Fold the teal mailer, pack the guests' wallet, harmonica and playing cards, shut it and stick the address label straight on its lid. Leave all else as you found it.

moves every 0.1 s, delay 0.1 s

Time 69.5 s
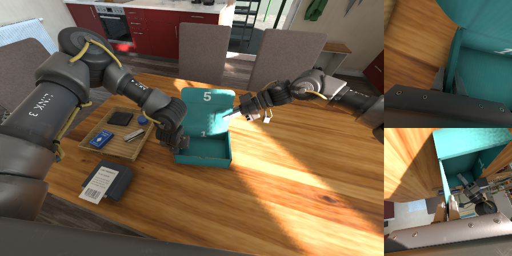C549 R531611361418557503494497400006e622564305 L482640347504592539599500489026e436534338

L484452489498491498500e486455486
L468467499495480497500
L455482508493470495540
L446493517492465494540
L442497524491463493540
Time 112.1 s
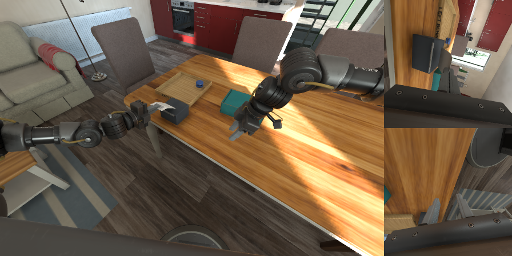C549 R537616343466594507480500402040e614545310 L457611382555524580514403520000e361573304

L500499499
hold
L500500500
hold
hold
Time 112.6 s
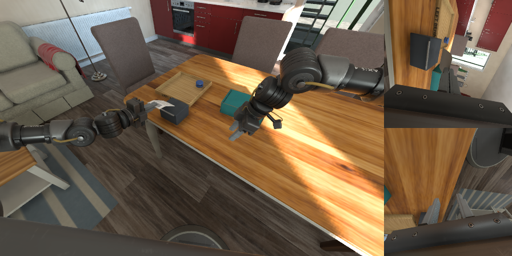C549 R537616343466594507480500402040e614545310 L457609381556524580514403520000e361573304

B506500497
B516500491
B528500484
B539499479
L502502503 B549499473
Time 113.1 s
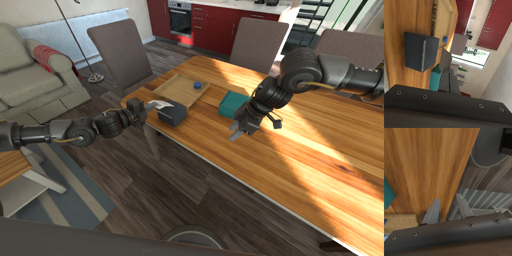C549 R537615343467594508480501402040e615545311 L457609382556524580514403519000e361573305

B558498469
B564498467
R502501501 B567498465
B569498464
B568498464
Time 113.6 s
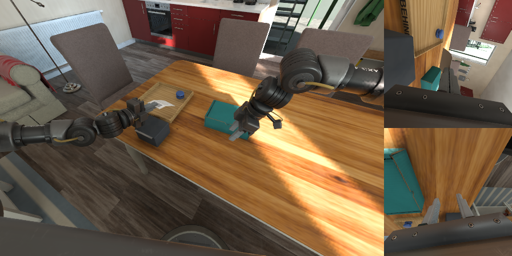C549 R537616343466594507480500402040e616545312 L457609381556524580514403520000e363573309

L501499499 B567498465
R500500500 B561498468
B555498471
B546499476
B536499482
